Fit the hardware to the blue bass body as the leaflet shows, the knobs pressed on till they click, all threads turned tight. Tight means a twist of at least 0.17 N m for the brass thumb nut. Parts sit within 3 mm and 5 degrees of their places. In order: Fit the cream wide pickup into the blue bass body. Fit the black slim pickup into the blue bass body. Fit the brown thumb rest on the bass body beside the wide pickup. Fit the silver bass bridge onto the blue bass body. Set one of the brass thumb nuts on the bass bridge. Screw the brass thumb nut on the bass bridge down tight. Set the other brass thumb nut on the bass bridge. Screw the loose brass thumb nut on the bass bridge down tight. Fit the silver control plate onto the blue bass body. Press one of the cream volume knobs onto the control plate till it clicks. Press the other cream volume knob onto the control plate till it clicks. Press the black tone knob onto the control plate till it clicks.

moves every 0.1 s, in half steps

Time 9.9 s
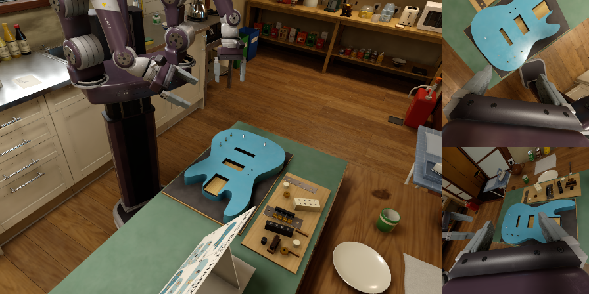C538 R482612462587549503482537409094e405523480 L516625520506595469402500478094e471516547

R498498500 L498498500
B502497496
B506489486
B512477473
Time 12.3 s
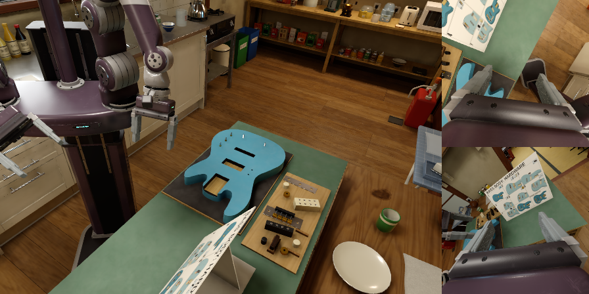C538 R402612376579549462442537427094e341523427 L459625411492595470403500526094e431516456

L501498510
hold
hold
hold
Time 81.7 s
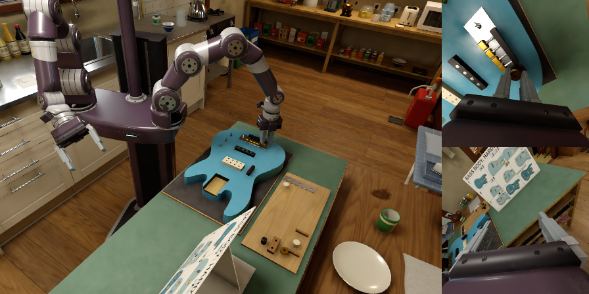C538 R406648415561549437421537452094e366559484 L561687502500600499599500512023e513579495

L498496498500564500500
hold
L496496498498504500500
hold
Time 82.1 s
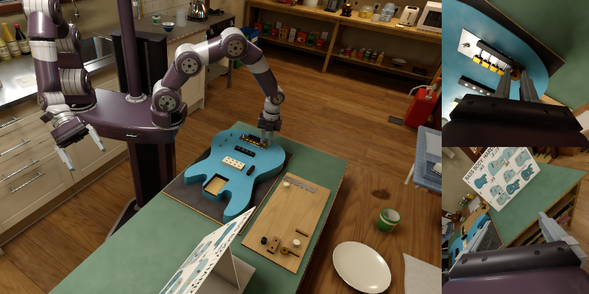C538 R406648415561549437421537452094e366559484 L561687502500600499599500483023e513579495

hold
L496496498500452500510
L498496498500406500509
L498496498502388500500
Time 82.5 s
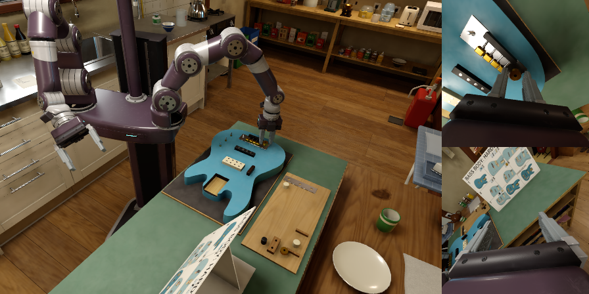C538 R406648415561549437421537452094e366559484 L561687502500600499600500506033e513579495

L498498500502386500500
L498500500500388500500
L498500500500396500500
L496502500500434500500
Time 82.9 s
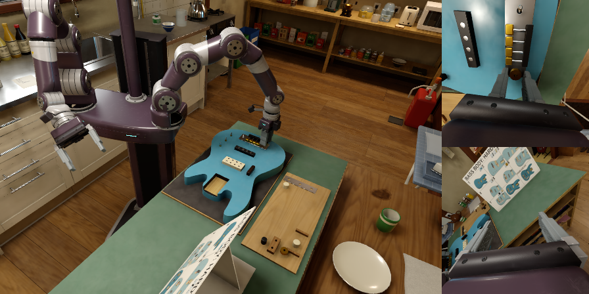C538 R406648414561549437421537452094e366559484 L561687502501600500555500584032e513579495

L496504500500484500485
L498502500500544500500
L498500498500590500500
L498500498498608500500
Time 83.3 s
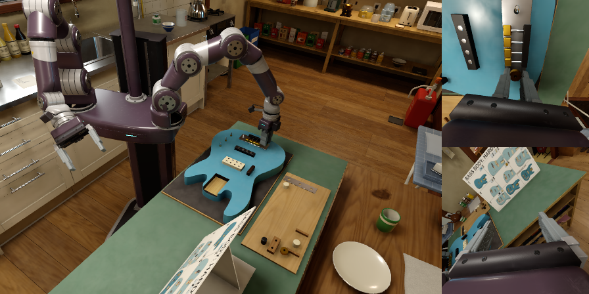C538 R406648415561549437421537452094e366559484 L560687502501600500573500569024e513579495

L498500498498612500500
L498500498500614500500
L498500498500598500510
L498500498500518500507
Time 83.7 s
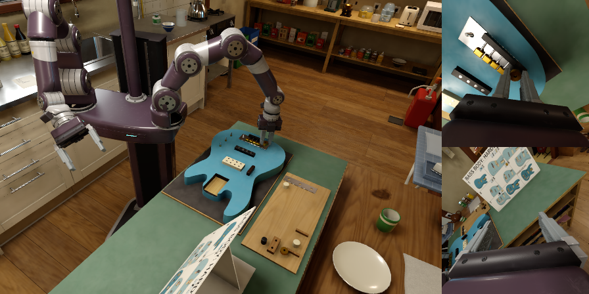C538 R406648415561549437421537452094e366559484 L560687502500600499600500496032e514579495

L498498500500434500500
L498496500500396500500
L498498500500388500500
L498498500502388500500
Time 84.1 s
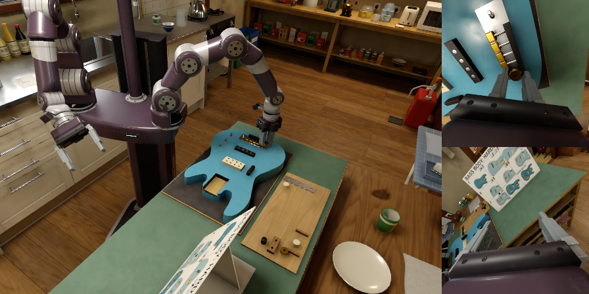C538 R406648414561549437421537452094e366559484 L561687502500600499588500547031e513579495

L498498500502404500486
L498498500500482500500
L496498500498564500500
L496498500498604500500
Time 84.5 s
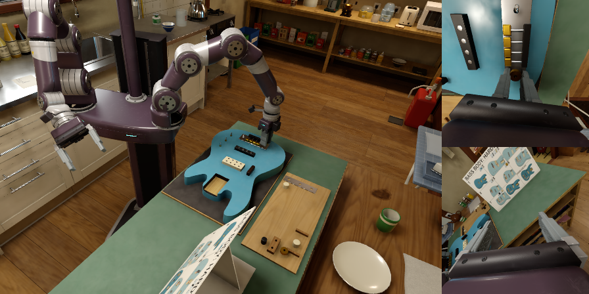C538 R406648414561549437421537452094e366559484 L561688502500600499573500569024e513579495

L496498500500612500493
L496498500500612500500
L496498500500596500510
L498498500500518500507
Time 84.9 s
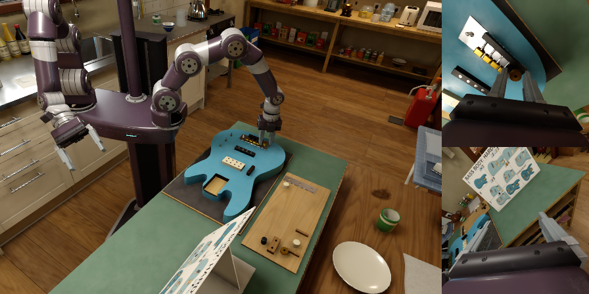C538 R406648415561549437421537452094e366559484 L560688502500600499600500496034e513579495

L500498500500436500500
L498498500500396500500
L498498500502388500500
L498498500502388500500
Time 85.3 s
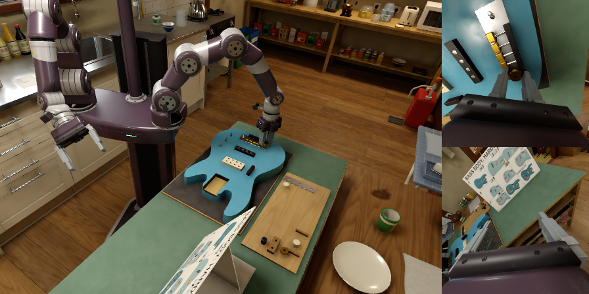C538 R406648414561549437421537452094e366559484 L560688502500600499588500547031e513579495

L498498500500404500486
L498498500500480500500
L498498498500564500500
L498498498498604500500
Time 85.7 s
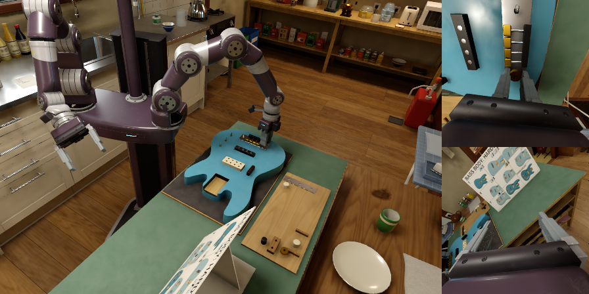C538 R406648414561549437421537452094e366559484 L560688502500600500565500576024e513579495

L498498498498612500493
Re500500502 L498498498500614500500e506494501
L498498498500598500510
L498496498500518500507
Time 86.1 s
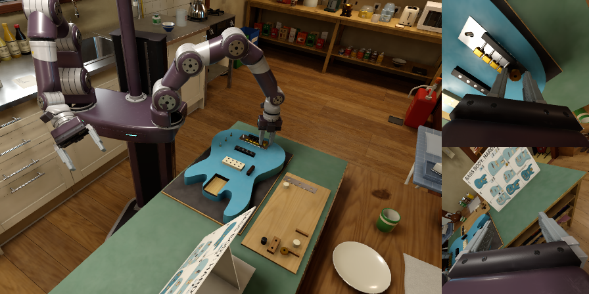C538 R406648415561549437421537452094e366559484 L561688502500600500600500496034e514579495

L496498500500434500500
L496498502500396500500
L498498502500388500500
L498498500500388500500
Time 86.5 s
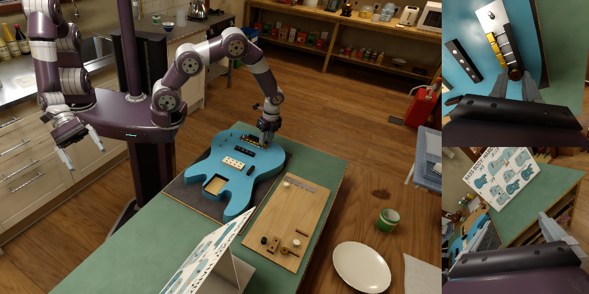C538 R406648414561549437421537452094e366559484 L560688502500600499583500556031e514579495

L498498500502404500486
L498498500500482500500
L498498498500564500500
L498498498500604498500
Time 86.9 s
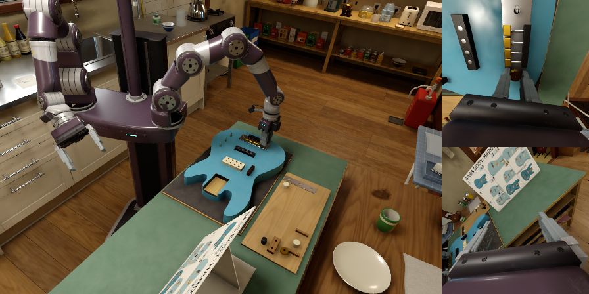C538 R406648414561549437421537452094e366559484 L560688502500600499565500576024e514579495

L498498498498612500493
L498498498498614500500
L498498498500598498510
L498498498500518500507
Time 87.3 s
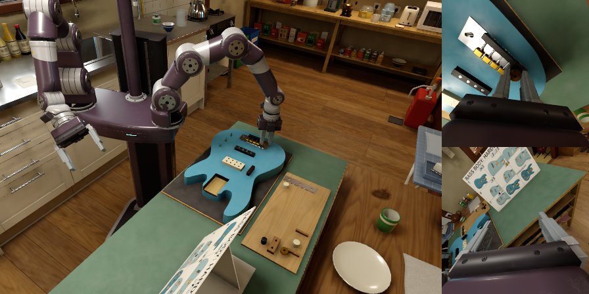C538 R406648415561549437421537452094e366559484 L561688502500600499600500496024e514579495

L498498498500434500500
L498498500500396500500
L498498502500388500500
L498498502502388500500
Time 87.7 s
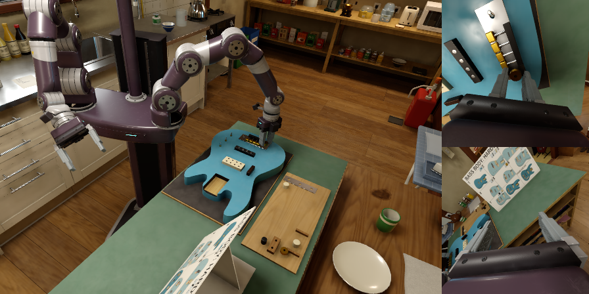C538 R406648414561549437421537452094e366559484 L561688502500600499583500556031e514579495

L498498500502404500486
L498498498500482500500
L498498498498564500500
L498498498498604500500
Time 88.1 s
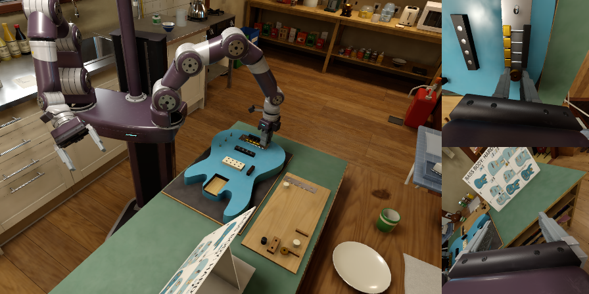C538 R406648415561549437421537452094e366559484 L560688502500600500566500575024e514579495

L498496498500612498493
L498496498500612498500
L498496498500596500510
L498496498500520500507
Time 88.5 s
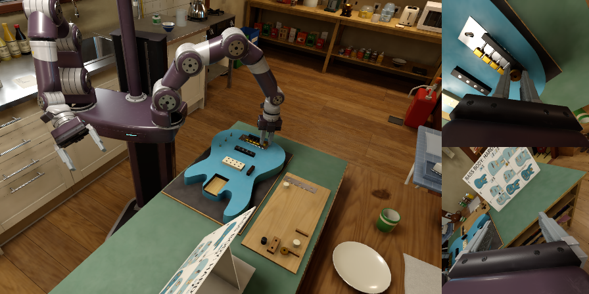C538 R406648415561549437421537452094e366559484 L561688502500600500600500496032e514579495

L498498500500436500500
L498498500500396500500
L498498500500388500500
L498498500500388500500
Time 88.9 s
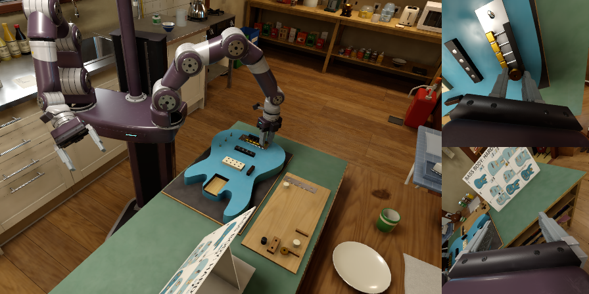C538 R406648414561549437421537452094e366559484 L561687502500600499583500556031e514579495

L498498500502396500500
L498498500502434500500
L498498500500476500500
hold
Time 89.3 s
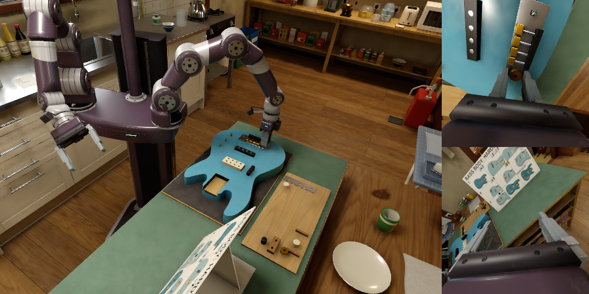C538 R406648414561549437421537452094e366559484 L561687502500600500546500589031e514579495

hold
L498498500500548500486
L498498500500594498500
L498498500498610498500
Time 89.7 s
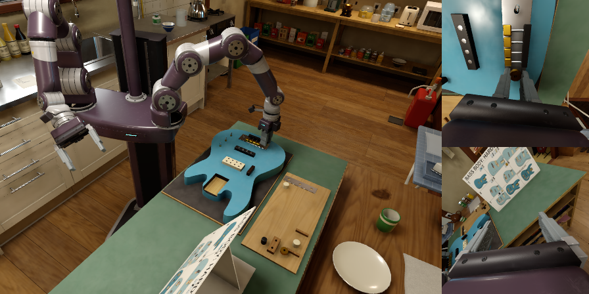C538 R406648414561549437421537452094e366559484 L561687502500600500573500569024e514579495

L498498500498612500500
L498498500500612500500
L498498500500596500508
L498498500500520500500
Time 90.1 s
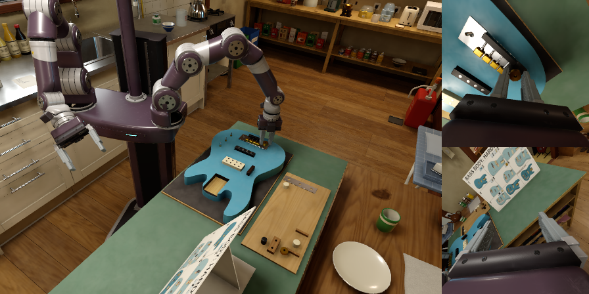C538 R406648414561549437421537452094e366559484 L561688502500600499600500496031e514579495

L498498500502436500500
L496498500502396500500
L498498500500388500500
L498498500500386500500
